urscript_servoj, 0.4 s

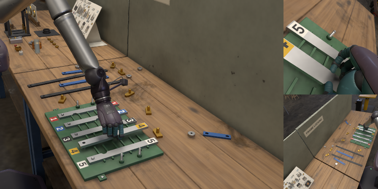R joints 45 64 -9 81 114 -15 -74, 412 -519 32, 5 0 -100, 0 -100 0, 9, tips 17 29 108, 19 61 109, 7 45 62, -10 42 56, -22 42 51. Torso joints 769. Base. Camera -24 -1387 702, 47 76 -45, 86 -51 5
servoj([0.7874, 1.1120, -0.1605, 1.4060, 1.9847, -0.2681, -1.2980])
rq_move(231)
set_thumb([0.017, 0.029, 0.108])
set_index([0.019, 0.061, 0.109])
set_middle([0.007, 0.045, 0.062])
set_ring([-0.010, 0.042, 0.056])
set_little([-0.022, 0.042, 0.051])
set_torso([0.769])
set_base([0.000, 0.000, 0.0000])

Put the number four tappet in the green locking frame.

servoj([0.7837, 1.1241, -0.1673, 1.4001, 1.9790, -0.2615, -1.2844])
rq_move(254)
set_thumb([0.017, 0.044, 0.098])
set_index([0.022, 0.041, 0.096])
set_middle([0.007, 0.044, 0.063])
